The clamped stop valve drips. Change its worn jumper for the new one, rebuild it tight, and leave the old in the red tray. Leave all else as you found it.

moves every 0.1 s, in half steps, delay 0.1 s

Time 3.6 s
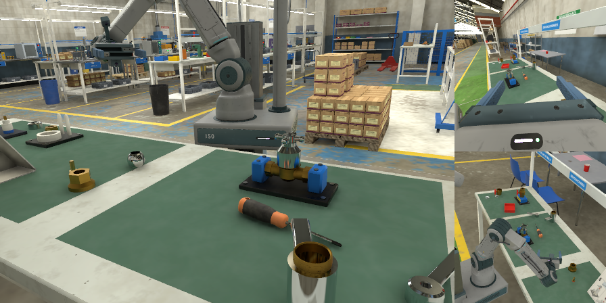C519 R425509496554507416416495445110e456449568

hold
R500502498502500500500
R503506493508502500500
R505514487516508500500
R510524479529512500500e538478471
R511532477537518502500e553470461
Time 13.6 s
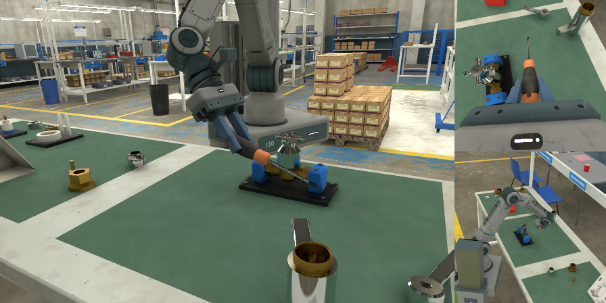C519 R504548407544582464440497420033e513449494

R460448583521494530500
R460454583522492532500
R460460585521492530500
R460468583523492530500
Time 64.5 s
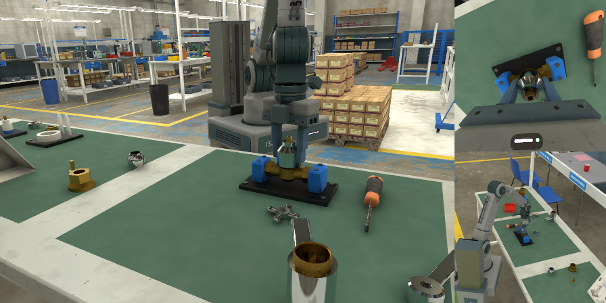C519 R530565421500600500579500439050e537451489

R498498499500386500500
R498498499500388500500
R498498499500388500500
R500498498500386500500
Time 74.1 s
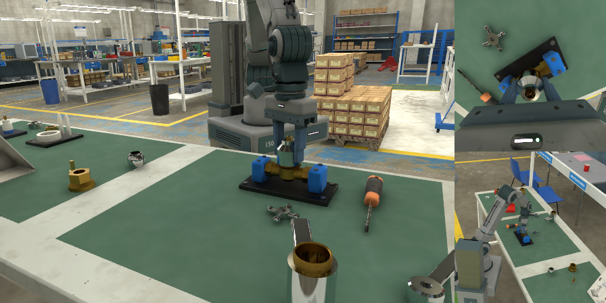C519 R530564421500600500428500569050e515452488

R500498500500388500500
R500498500498394500500
R500498500498432500500
R500498500500474500500
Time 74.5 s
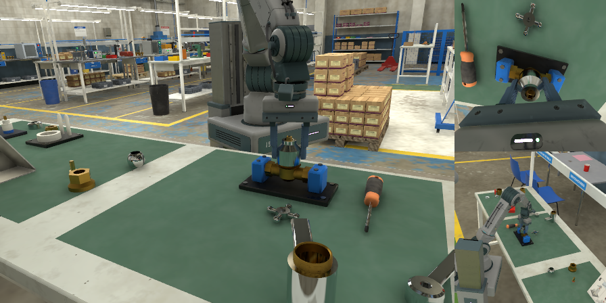C519 R530564421500600500400500508050e509453488

hold
hold
R500498500500500500510
R500498500500500500509
hold
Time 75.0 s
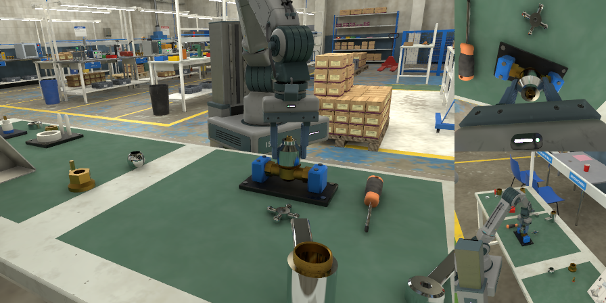C519 R530564421500600500400500506060e509453488

hold
R500500500500508500500
R500500500500544500500
R500500500500586500500
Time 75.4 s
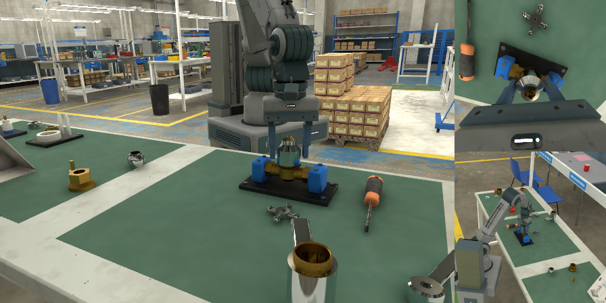C519 R530564421500600500401500511059e510453488

R500500500500608500500
R500500500500612500500
R500500500500612500500
R500500500500612500500
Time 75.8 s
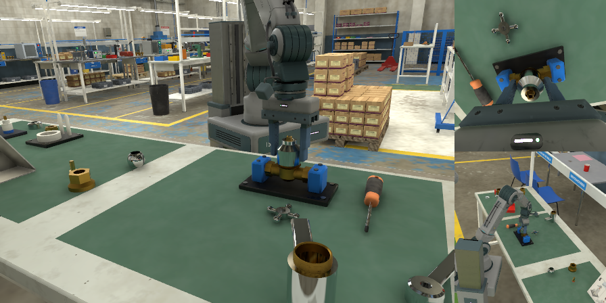C519 R530564421500600500435500576059e517451489

R500500500500614500500
R500500500500614500500
R500500500500612500500
R500500500502612500500
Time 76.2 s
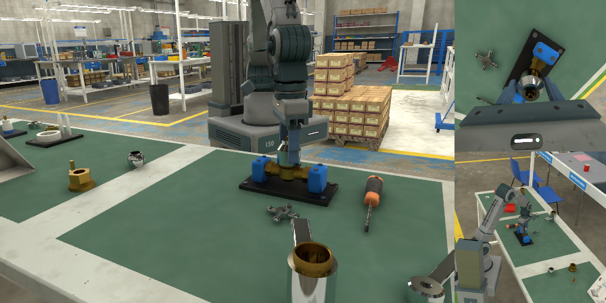C519 R530564421500600500511500599059e523450489

R500500502502612500500
R498500500500612500500
R500500500500612502500
R500500500500614502500
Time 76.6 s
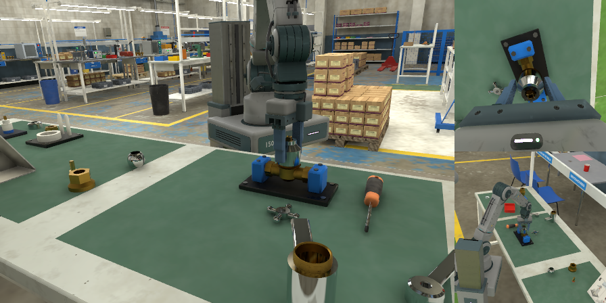C519 R530564421500600500572500569059e527450489

R500500500500614500500
R500500500500612500500
R498500500500612500500
R500500500500612500500
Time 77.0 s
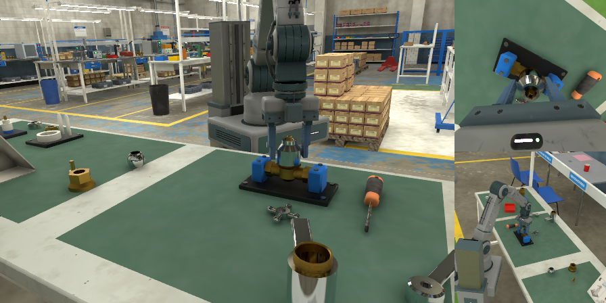C519 R530564421500600500600500495059e533450489

R500500500500614500500
R500500500500614500500
R500500500500612500500
R500500500500612500500
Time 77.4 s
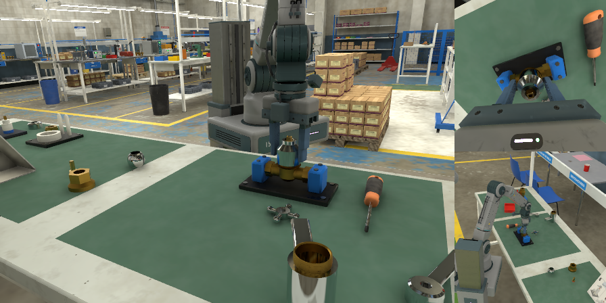C519 R530564421500600500557500418059e541451489

R500500500500612500500
R500500500500612500500e524504498
R500500500500612500500
R498500500500614500500
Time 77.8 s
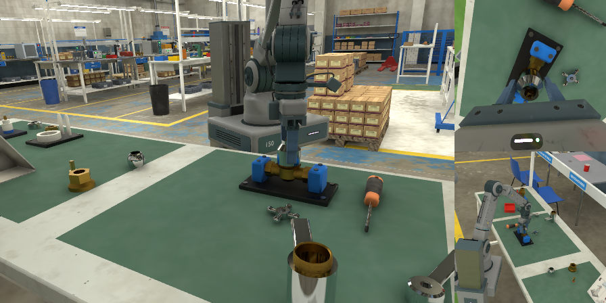C519 R530564421500600500481500402059e546452489

R500500500500614500500
R500500500500612500500
R500500502500612502500
R500500500500612502500
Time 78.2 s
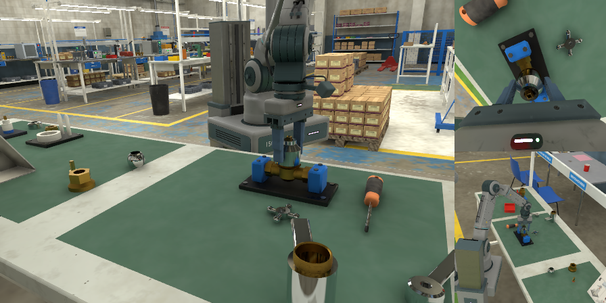C519 R530564421501600500416501446059e554454488

R500500500500612500500
R500500500498606500500
R498500500500568500500
R500500500500526500500e518510498
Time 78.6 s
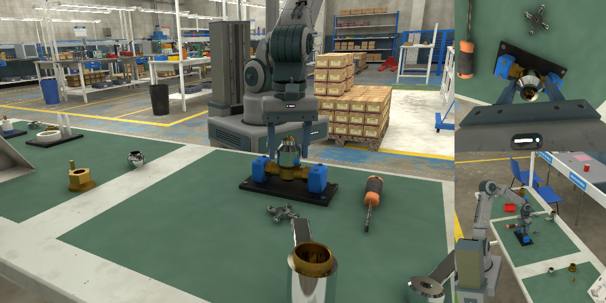C519 R530564421500600500402500519059e561457488

hold
hold
R500500500500500500460
R500500500500500500460
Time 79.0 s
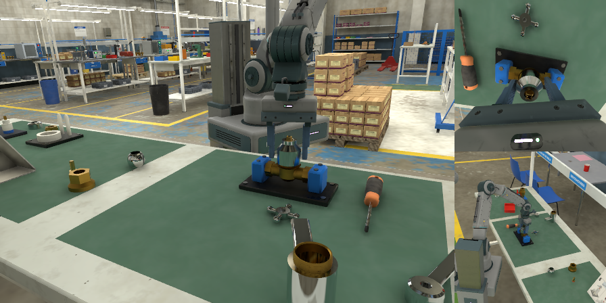C519 R530564421500600500403500523059e562458488

R498500500500500502460
R498500500500500502490
R498500500500492502490
R498500500500454502490
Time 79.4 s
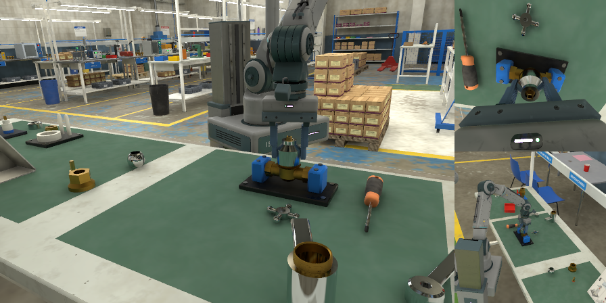C519 R530564421500600500402501522050e562458488

R498500500500414502500
R498500500500392502500
R498500500500388500500
R498500500500386500500
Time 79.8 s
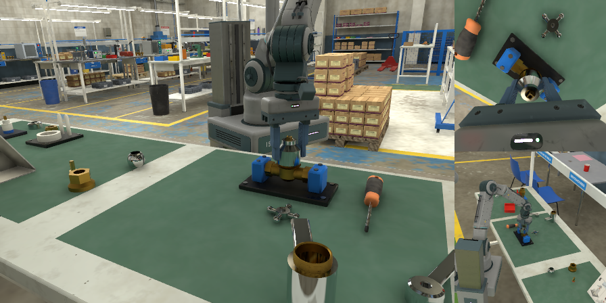C519 R530564421500600500411500455050e555455488

R498500500500386500500
R498500500500388500500
R498500500500388500500
R498500500500386500500
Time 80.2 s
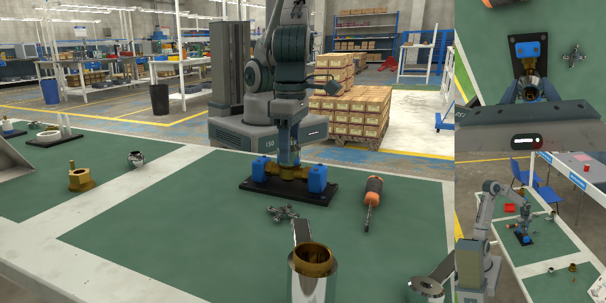C519 R530564421500600500471500404050e548453489

R498500500500386500500
R498500500500388500500
R498500499500388500500
R498500499500386500500
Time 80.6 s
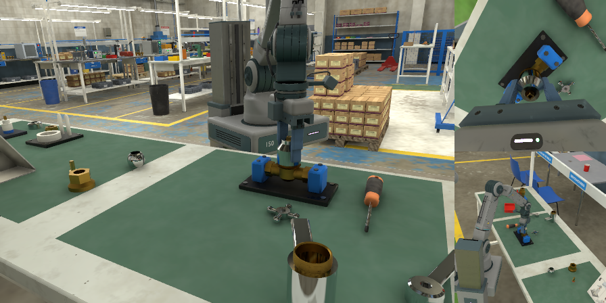C519 R530564421500600500549500413050e541451489

R498500499500386500500
R498500499500388500500
R498500499500388500500
R498500499500386500500
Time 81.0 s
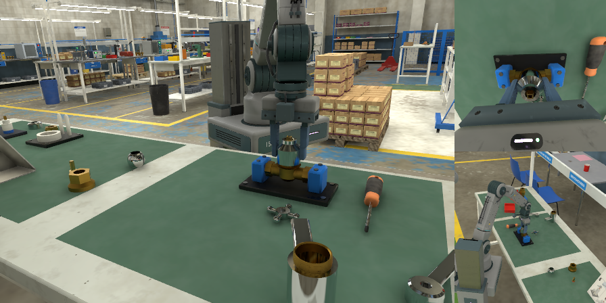C519 R530564421500600500597500475050e535450489

R498500499500386500500
R500500498500388500500
R500500498500388500500
R500500498500386500500
